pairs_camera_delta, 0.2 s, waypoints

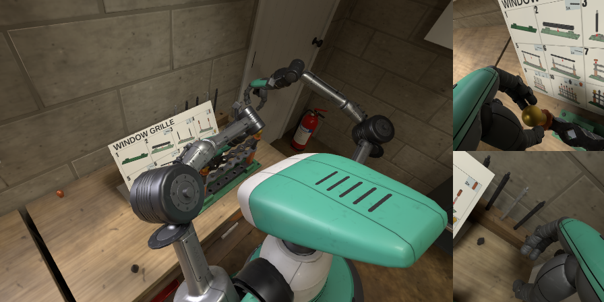R 107 -187 962, -17 68 71, -71 -59 39, 35, tips 15 22 124, 24 72 125, 6 72 125, -10 40 66, -21 39 59. L -66 41 772, -14 69 72, 98 1 18, 29, tips 16 -25 124, 23 -69 126, 6 -69 125, -10 -40 66, -22 -39 59. Base. Camera 815, 15 -69 -71

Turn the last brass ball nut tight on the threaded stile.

R: position x=+0 y=+0 z=+0 rotation rx=+0.0 ry=+0.0 rz=+0.0 thumb thumb_x=-1 thumb_y=+0 thumb_z=+0 index index_x=+0 index_y=+0 index_z=+0 middle middle_x=+0 middle_y=+0 middle_z=+0 ring ring_x=+0 ring_y=+0 ring_z=+0 little little_x=+0 little_y=+0 little_z=+0 | L: position x=+0 y=+1 z=+1 rotation rx=+3.3 ry=-19.5 rz=-19.9 grip=-1 thumb thumb_x=+0 thumb_y=+0 thumb_z=+0 index index_x=+1 index_y=+1 index_z=+0 middle middle_x=+0 middle_y=+0 middle_z=+0 ring ring_x=+0 ring_y=+0 ring_z=+0 little little_x=+0 little_y=+0 little_z=-1 | base forward=+0 left=+0 turn_left=+0.0
